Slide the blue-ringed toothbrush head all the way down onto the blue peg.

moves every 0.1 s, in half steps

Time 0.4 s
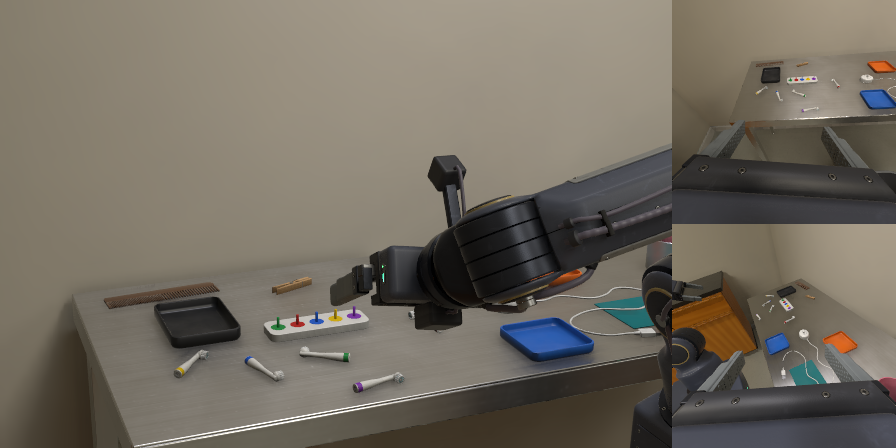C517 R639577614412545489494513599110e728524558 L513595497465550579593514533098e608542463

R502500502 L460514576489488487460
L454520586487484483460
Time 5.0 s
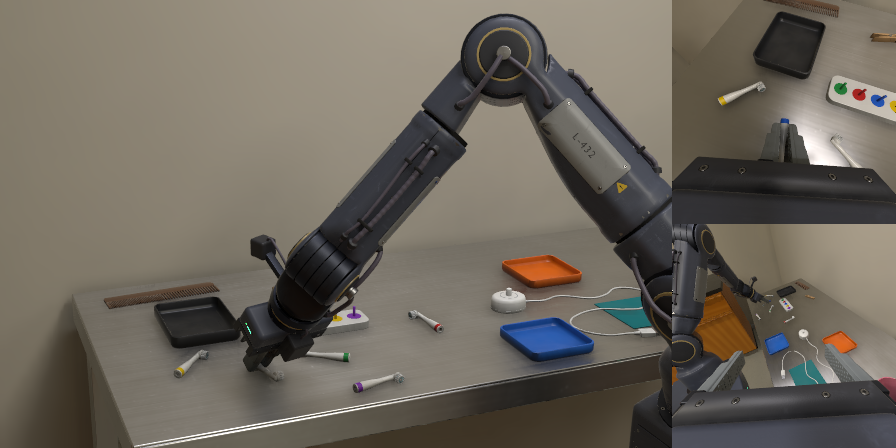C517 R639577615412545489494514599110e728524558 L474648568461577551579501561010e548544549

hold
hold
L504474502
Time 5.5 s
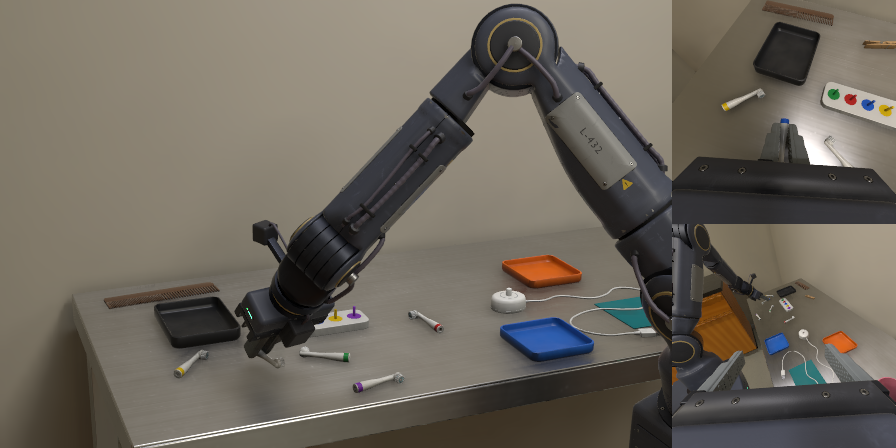C517 R639577615412545489494514599110e728524558 L474642569460576551581503559011e550541548

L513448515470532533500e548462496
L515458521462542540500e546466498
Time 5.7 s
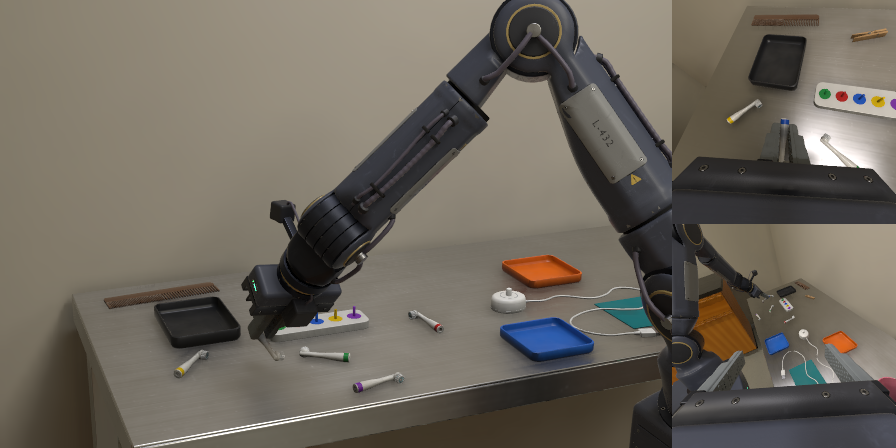C517 R639577615412545489494514599110e728524558 L476637571456577547586521546007e555537547

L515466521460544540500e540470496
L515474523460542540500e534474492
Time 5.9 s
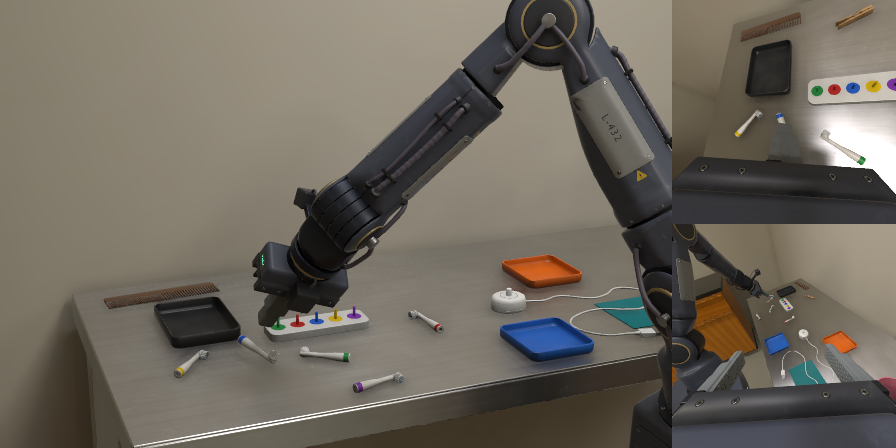C517 R639577615412545489494514599110e728524558 L477634573452577543588538529000e559534547

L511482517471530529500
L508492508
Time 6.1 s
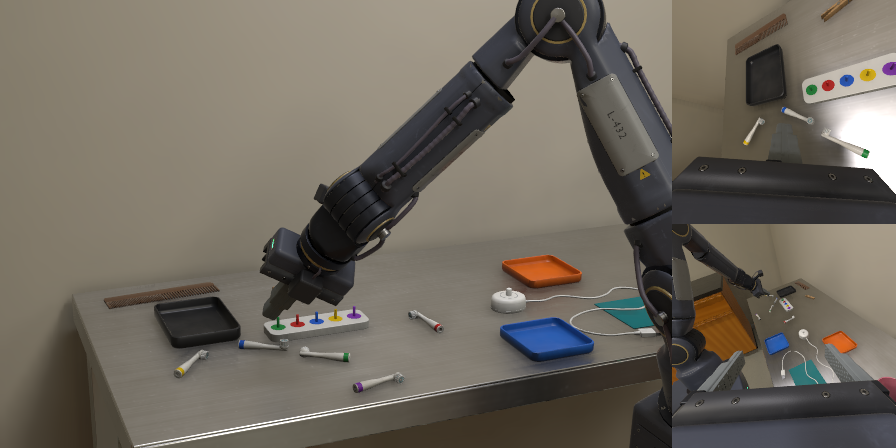C517 R639577615412545489494514599110e728524558 L478633575450576541586547518000e562532546

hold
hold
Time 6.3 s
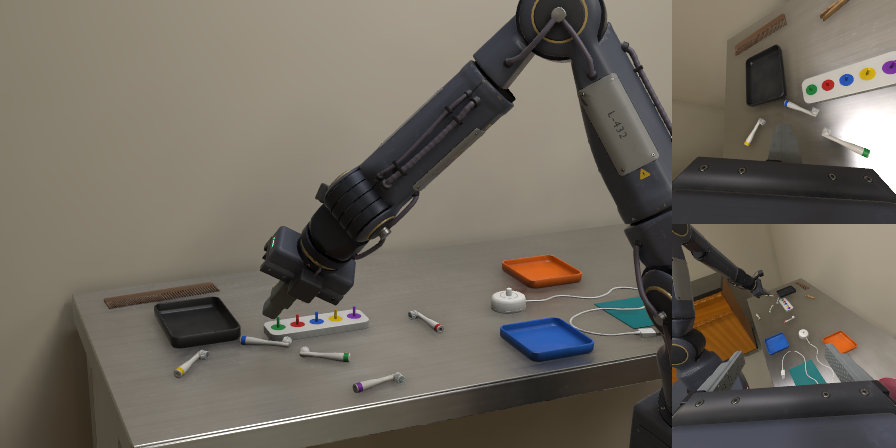C517 R639577615412545489494514599110e728524558 L478632575449576541586548516000e563532546

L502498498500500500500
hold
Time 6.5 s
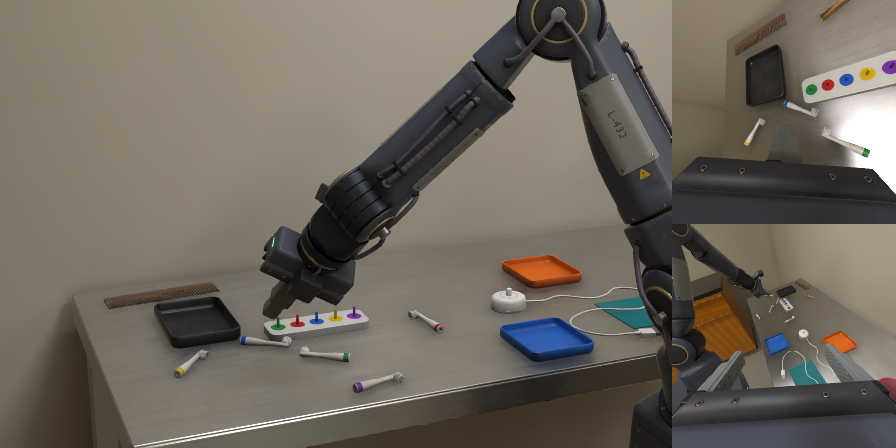C517 R639577615412545489494514599110e728524558 L478632575449576540586548516000e563532546

hold
L500498500502498500518
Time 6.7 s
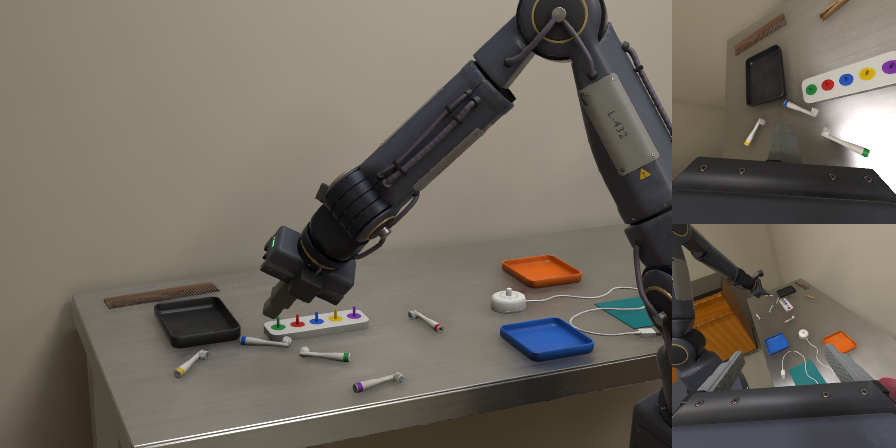C517 R639577615412545489494514599110e728524558 L478632575449576540586548516000e563532546

L500498506506486496500
L497498514510472490500
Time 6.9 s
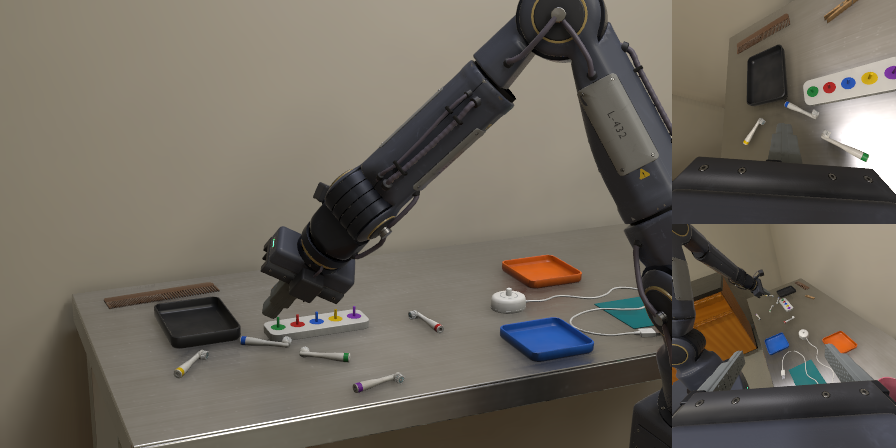C517 R639577615412545489494514599110e728524558 L478632576448576539586546523000e563532546

L497500520517456487500
L495500522523444483500
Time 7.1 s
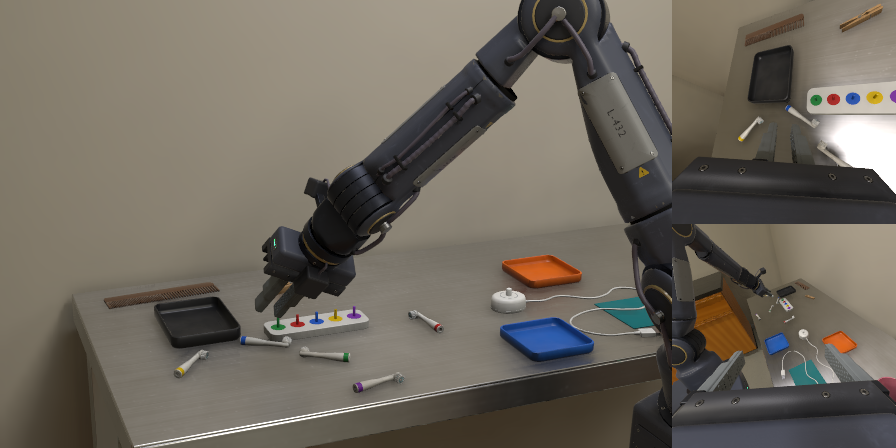C517 R639577615412545489494514599110e728524558 L477633578446577535583540540018e564533550

L497502522525438483500
L497504522527436485500
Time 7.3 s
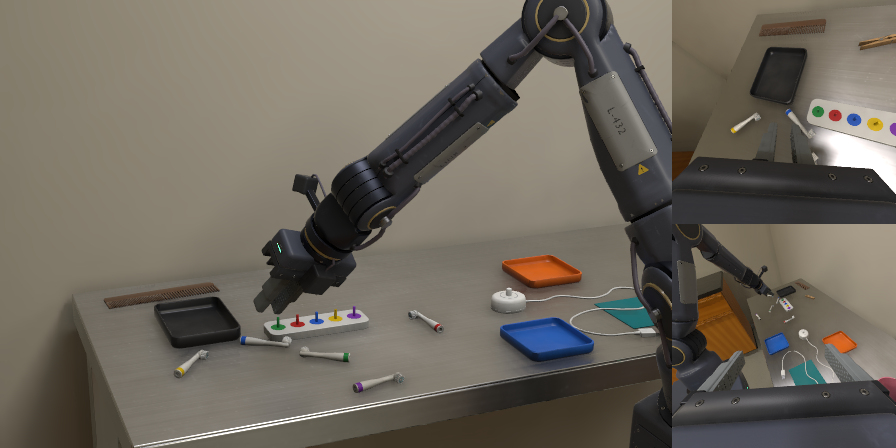C517 R639577615412545489494514599110e728524558 L477633580444577530573530561018e566534556

L497506520529436487500
L495506518529436489500
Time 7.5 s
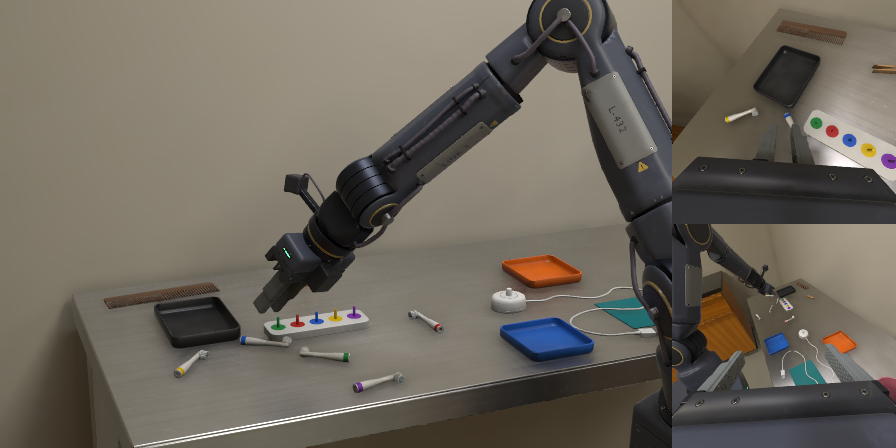C517 R639577615412545489494514599110e728524558 L476634582441577524559520578018e569536562

L495508516529434489500
L495510514528438491500
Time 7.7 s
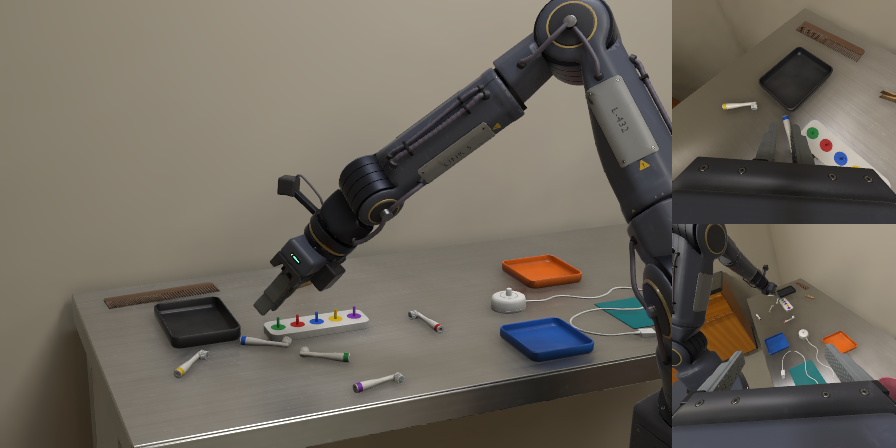C517 R639577615412545489494514599110e728524558 L476635584439577518540510591018e573541572

L496512508524450495500
L496512504516466499500
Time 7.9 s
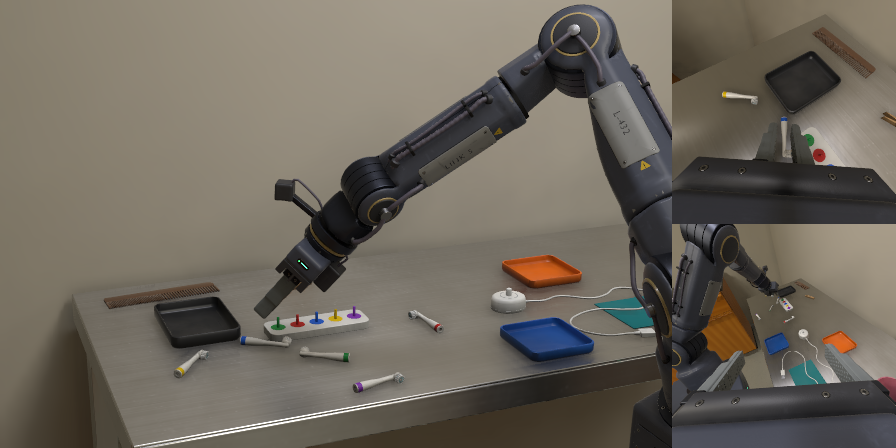C517 R639577615412545489494514599110e728524557 L475636585438577514525502597018e576546579

L498506500508484500500
hold
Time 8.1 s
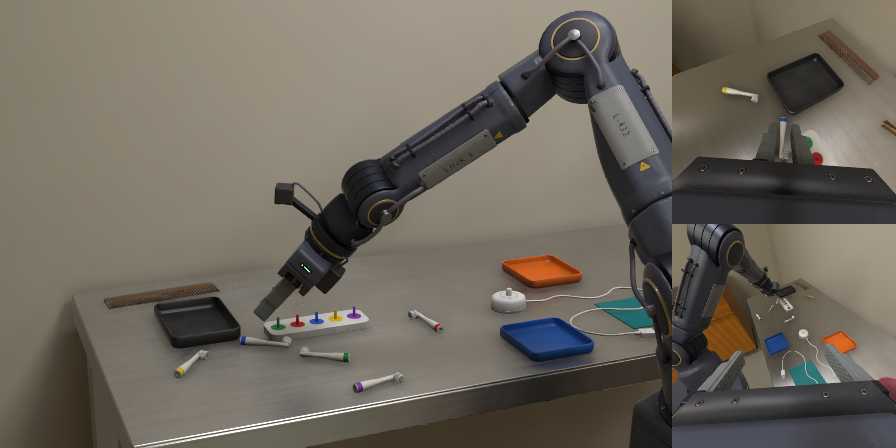C517 R639577615412545489494514599110e728524557 L475637585437576513521500598018e577548581

hold
L500500498
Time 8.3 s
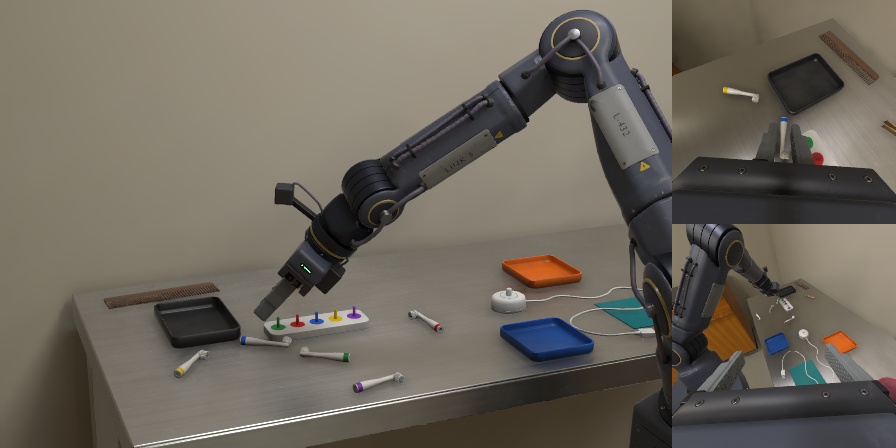C517 R639577615412545489494514599110e728524557 L475637585437576513521500598018e577548581

L500502500
L496514500
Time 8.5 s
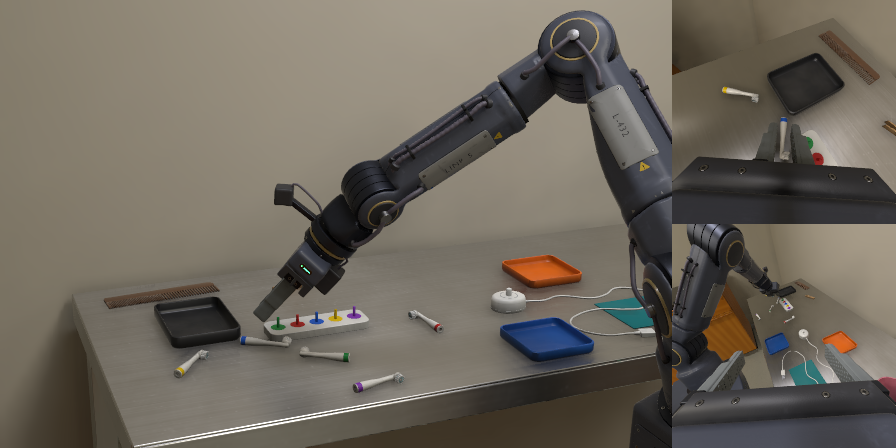C517 R639577615412545489494514599110e728524557 L475637585437576513521500598018e576548581

L490528500500500498500e480518507
L486540501e470524507
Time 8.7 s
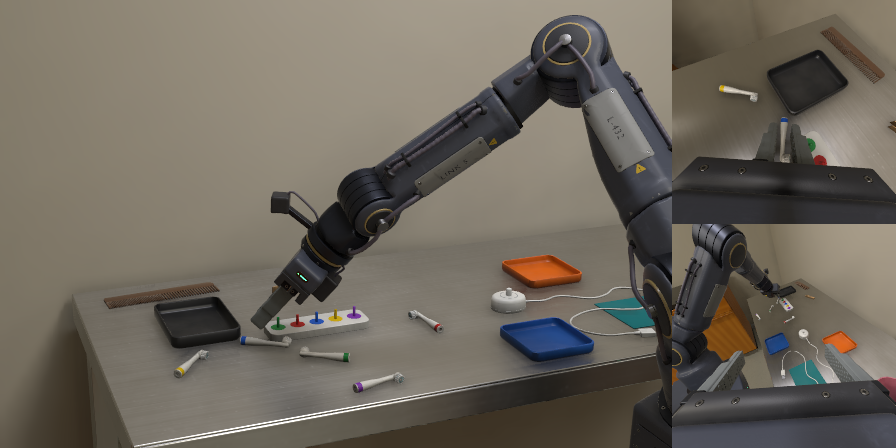C517 R639577615412545489494514599110e728524558 L473641585437577513521500598018e574550581

L486542501e468522502
L490532502e474516499
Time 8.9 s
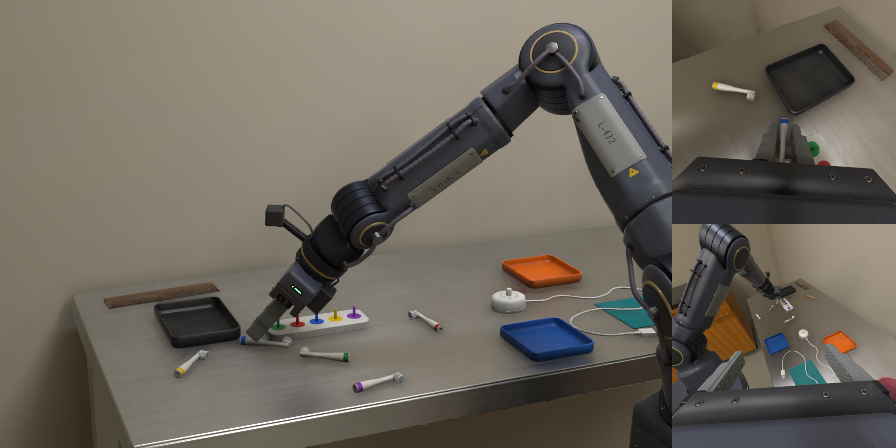C517 R639577615412545489494514599110e728524558 L472645586438577513521500598018e571552582

L494518500e484510499
L498510500e490506500
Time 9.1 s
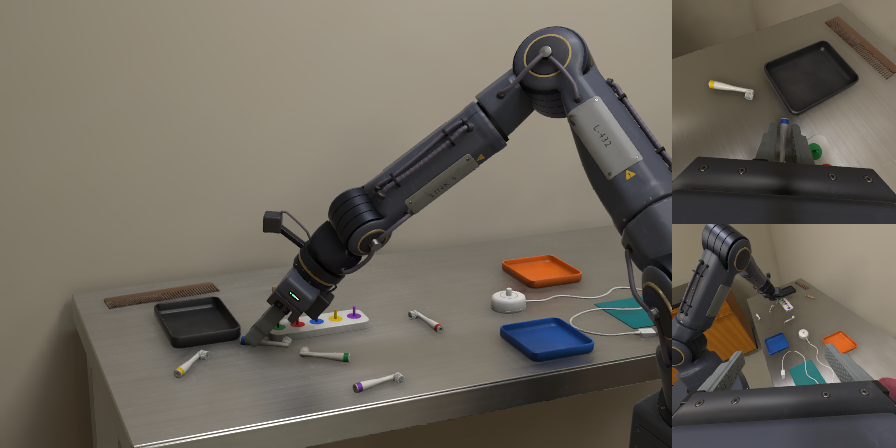C517 R639577615412545489494514599110e728524557 L471647586438577513521500598018e569553581

L498506498e492504500
Le496502500
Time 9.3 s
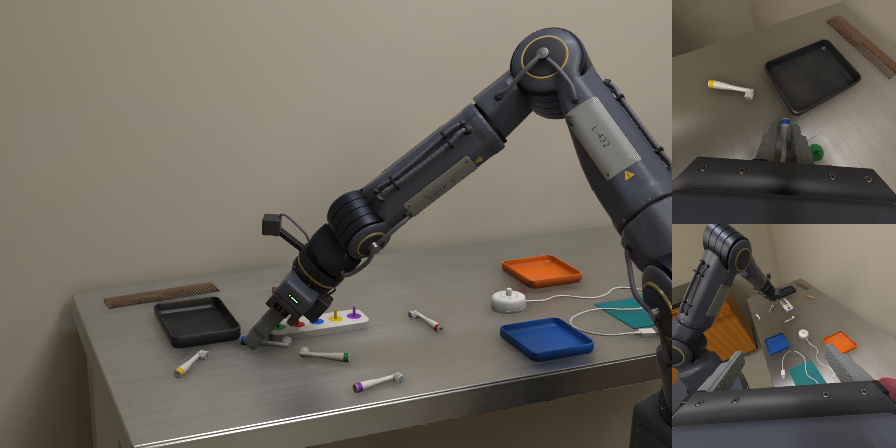C517 R639577615412545489494514599110e728524557 L471648586438577513521500598018e568553581

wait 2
L502498500500500500482
hold
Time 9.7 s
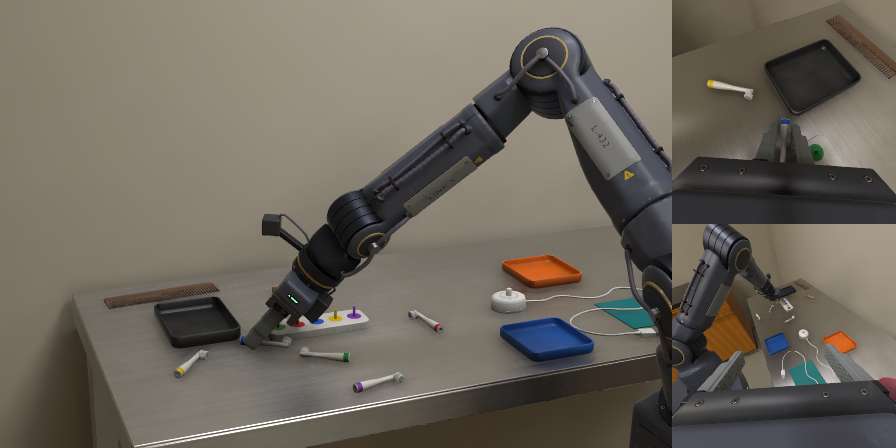C517 R639577615412545489494514599110e728524558 L471648586438577513521500598018e568553581

hold
hold
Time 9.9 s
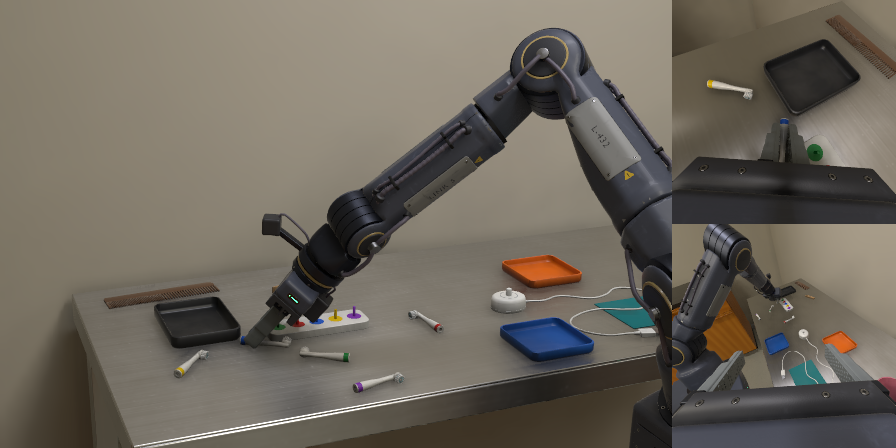C517 R639577615412545489494514599110e728524558 L471648586438577513521500598010e568554582

hold
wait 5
L500500496
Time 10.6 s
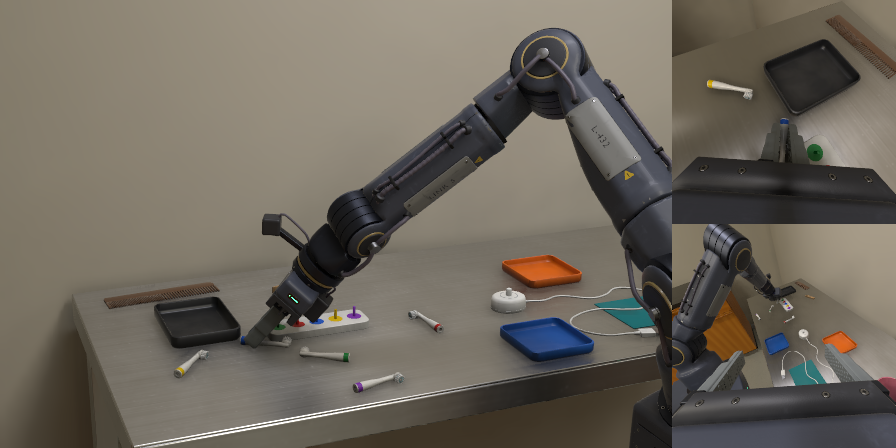C517 R639577615412545489494514599110e728524558 L471648586438577513521500598010e568554582

hold
hold
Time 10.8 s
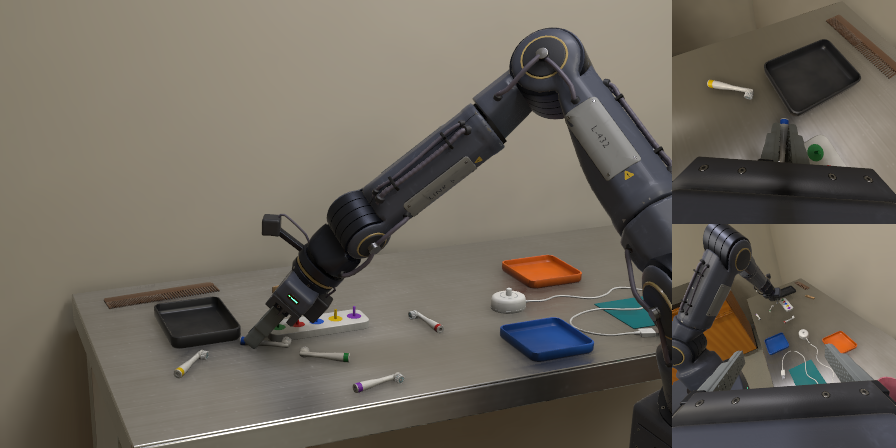C517 R639577615412545489494514599110e728524558 L471648586438577513521500598010e568553581

hold
L502476500500502500500
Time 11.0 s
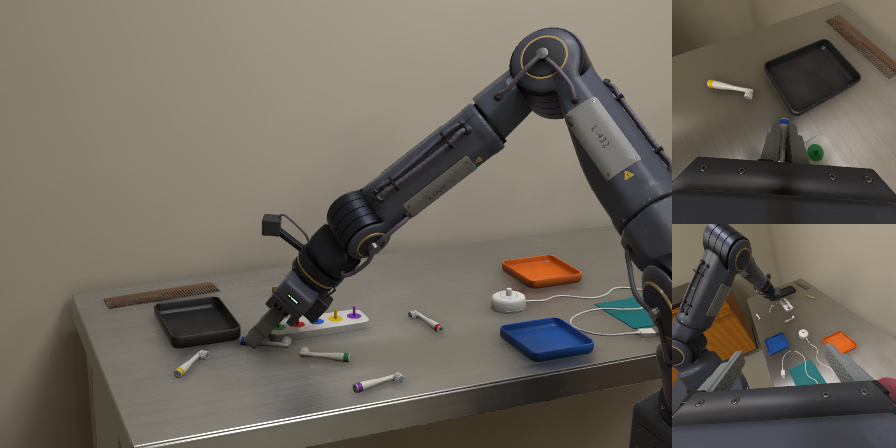C517 R639577615412545489494514599110e728524558 L471648586438577513521500598010e568553581

L506454500496506502500
L512444503484524505500
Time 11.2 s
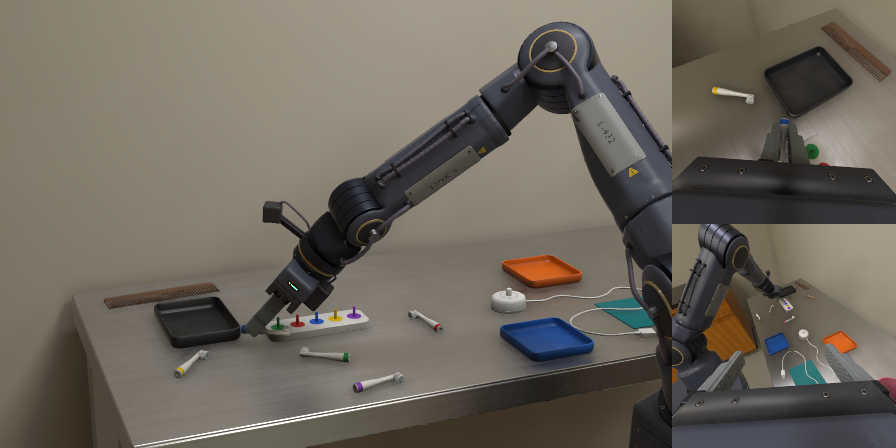C517 R639577615412545489494514599110e728524558 L471644586438577514523501597010e571552581

L514454501469540511500
L514464501461550512500
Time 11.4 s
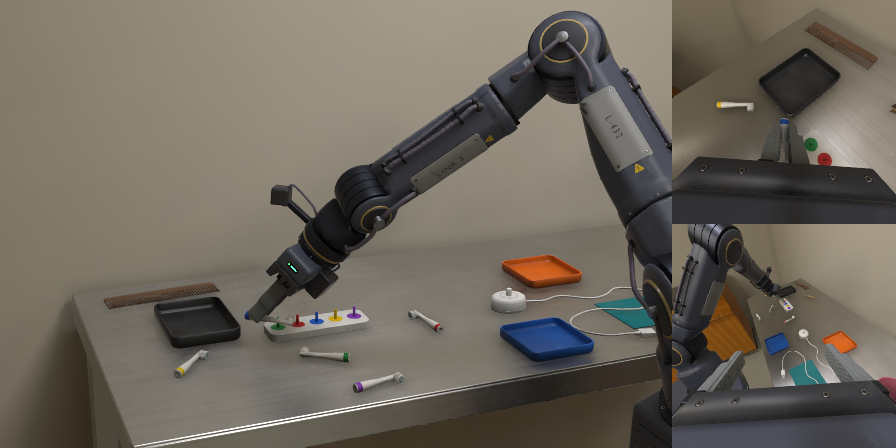C517 R639577615412545489494514599110e728524558 L473638586437576515539515591010e573548579

L514472501459552512500e509470474
L514478503459554512500e505470470
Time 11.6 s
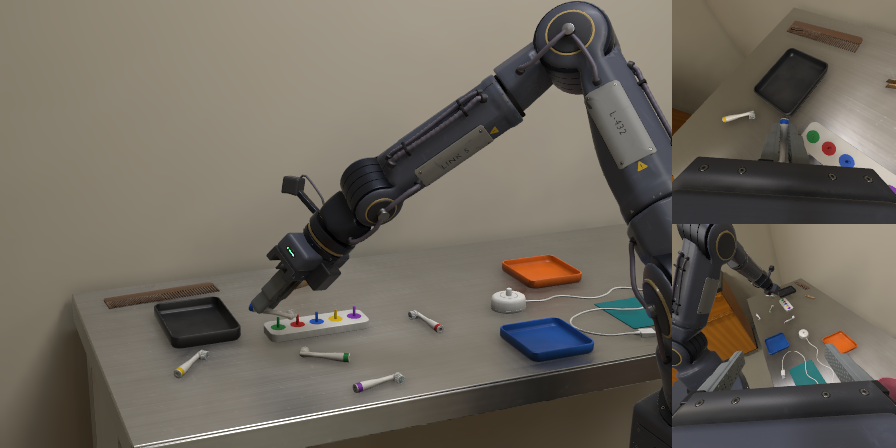C517 R639577615412545489494514599110e728524558 L474635587436575516554530578010e574545576

L514480501459552514500e502470468
L514482503459552514500e502470464
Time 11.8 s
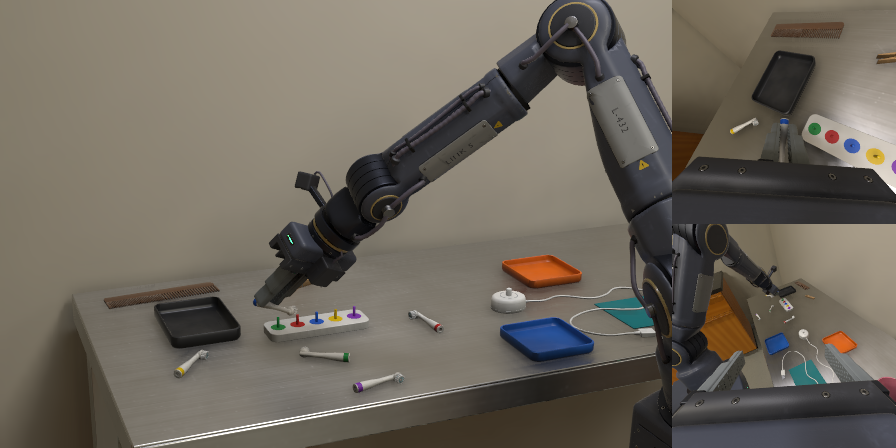C517 R639577615412545489494514599110e728524558 L476633587435574517566544561010e574541573

L516484507459552514500e502474466
L518486507459552514500
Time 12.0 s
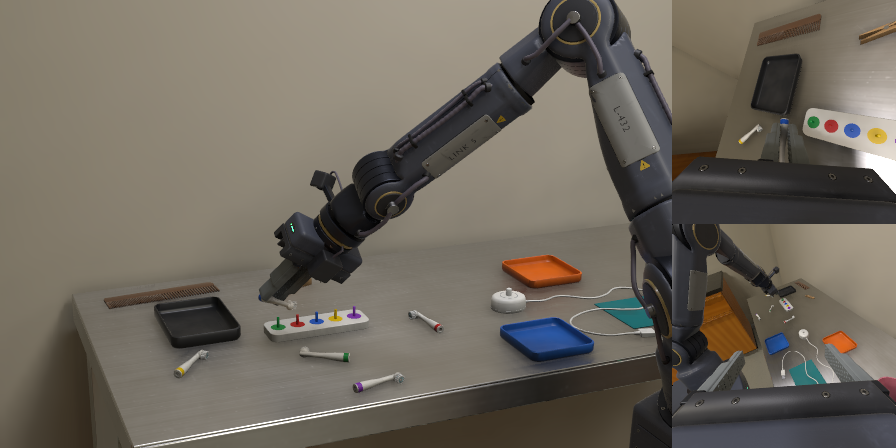C517 R639577615412545489494514599110e728524558 L477632588435574518573555540010e574539569

L518486507459550516500
L518488507459550516500
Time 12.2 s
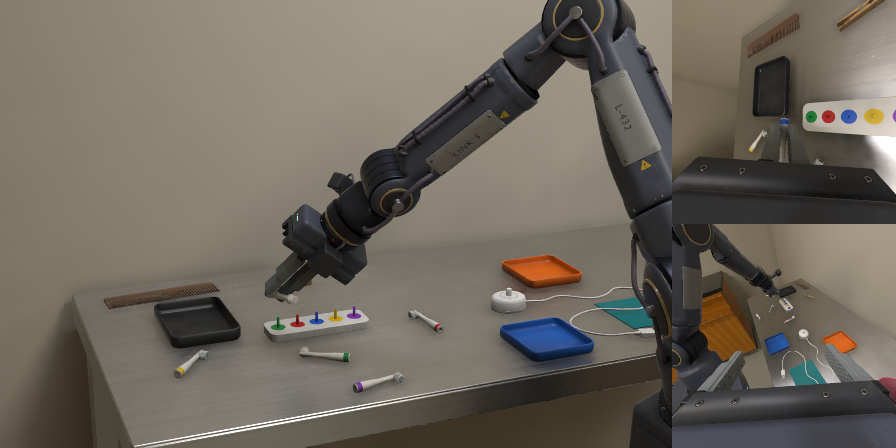C517 R639577615412545489494514599110e728524557 L479631589434572519575564519010e575536566

L518490509457552516500
L518492509457550516500
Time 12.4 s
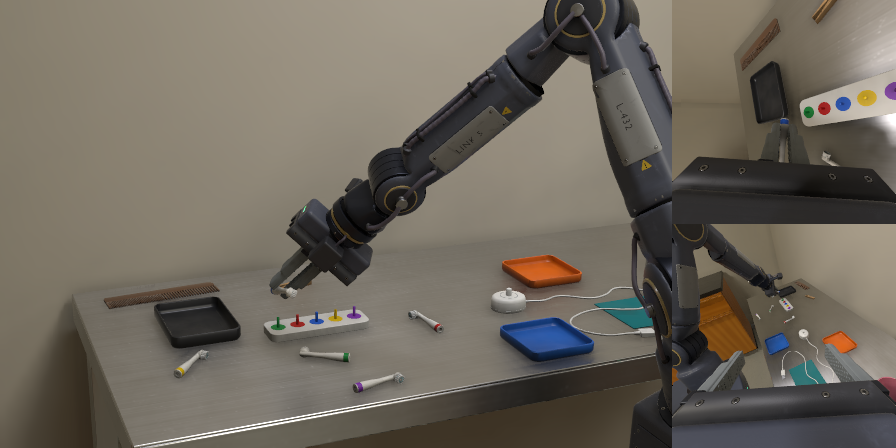C517 R639577615412545489494514599110e728524557 L481630590433572520572569495010e575534563

L520494511455550516500
L518496511457548516500
